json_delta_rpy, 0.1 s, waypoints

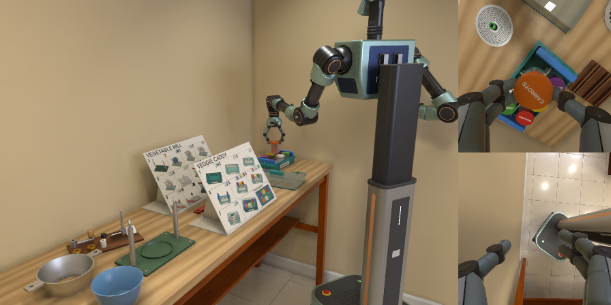R 128 -304 1017, -29 -13 -95, -62 78 8, 68, tips 0 -43 146, 12 42 146, -12 42 147. L 563 198 1031, -2 -1 -100, 45 89 -2, 45, tips 0 31 145, 12 -32 146, -12 -31 146. Base. Camera -1201 1288 1520, 88 -40 -26, -42 -91 -3

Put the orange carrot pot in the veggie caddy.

{"right": {"position": {"x": 0.3, "y": 0.6, "z": 0.6}, "rotation": {"roll": 0.0, "pitch": -0.3, "yaw": -0.1}, "grip": 0.55, "thumb": {"thumb_x": 0.0, "thumb_y": -0.1, "thumb_z": -0.8}, "index": {"index_x": 0.0, "index_y": -0.6, "index_z": 0.0}, "middle": {"middle_x": 0.0, "middle_y": -0.6, "middle_z": 0.0}}, "left": {"position": {"x": 0.0, "y": 0.0, "z": -60.0}, "rotation": {"roll": -0.4, "pitch": -0.7, "yaw": 0.0}, "grip": 0.25, "thumb": {"thumb_x": 0.0, "thumb_y": -29.1, "thumb_z": -10.4}, "index": {"index_x": 0.0, "index_y": 23.6, "index_z": -6.4}, "middle": {"middle_x": 0.0, "middle_y": 23.9, "middle_z": -7.0}}, "base": {"forward": 0.1, "left": 0.5, "turn_left": 0.0}}
